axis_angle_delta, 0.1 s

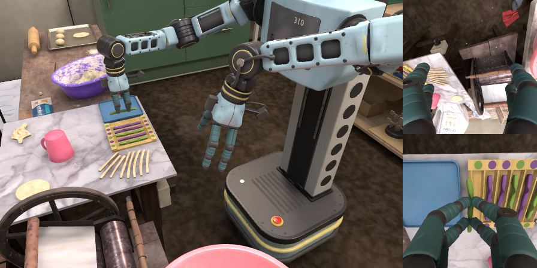R 562 -302 667, 0 0 -100, 9 100 0, 0, tips 19 -6 133, 19 9 133, -19 7 133, -19 -8 133. L 471 172 800, 31 -13 -94, 38 92 0, 112, tips 19 66 131, 19 -66 131, -19 -66 131, -19 66 131. Base. Camera 749 654 1259, -37 -70 -61, -88 47 -1

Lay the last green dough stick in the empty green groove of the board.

right position: 0.1 1.5 -1.3; rotation: 0.99 0.01 0.15 0.4; gripper: 0.0; thumb: 0.0 0.6 -0.3; index: 0.0 -0.9 -0.4; middle: 0.0 -0.7 -0.3; ring: 0.0 0.8 -0.3
base: 0.0 0.0 0.0
